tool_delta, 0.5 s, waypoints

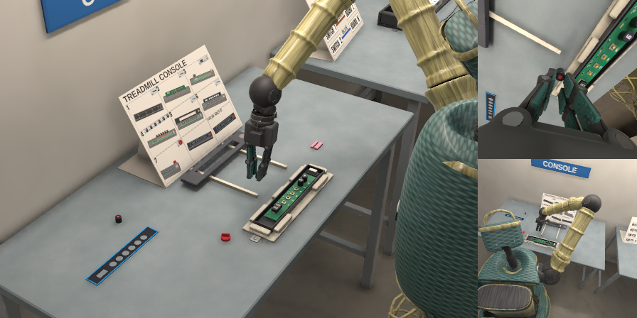R 50 1055 1458, -9 98 -19, 93 1 -38, 16. Base. Camera 1171, 0 57 82, 100 0 0

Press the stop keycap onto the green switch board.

R551585515499501499484
